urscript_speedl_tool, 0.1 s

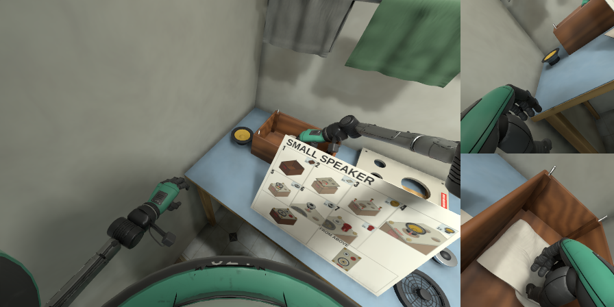R 306 589 467, 0 100 -1, -80 1 60, 20, tips 15 30 124, 21 65 126, 3 64 125, -12 65 122, -28 67 109. L -180 583 265, 15 91 38, -35 41 -84, 45, tips 15 -17 124, 21 -77 126, 4 -77 125, -12 -77 121, -27 -79 109. Base. Head 0 50. Camera 627, -1 79 62, 100 1 0

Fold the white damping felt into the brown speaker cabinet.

speedl(in_tool([0.001, -0.023, 0.000, 0.00, 0.00, 0.00]), a=5) # right
rq_move(201) # right
set_thumb([0.000, 0.000, 0.000]) # right
set_index([0.000, 0.000, 0.000]) # right
set_middle([0.000, 0.000, 0.000]) # right
set_ring([0.000, 0.000, 0.000]) # right
set_little([0.000, 0.000, 0.000]) # right
speedl(in_tool([0.000, 0.000, 0.000, 0.00, 0.00, 0.00]), a=5) # left
rq_move(135) # left
set_thumb([0.000, 0.000, 0.000]) # left
set_index([0.000, 0.000, 0.000]) # left
set_middle([0.000, 0.000, 0.000]) # left
set_ring([0.000, 0.000, 0.000]) # left
set_little([0.000, 0.000, 0.000]) # left
set_base([0.000, 0.000, 0.00])
set_head([0.00, 0.00])
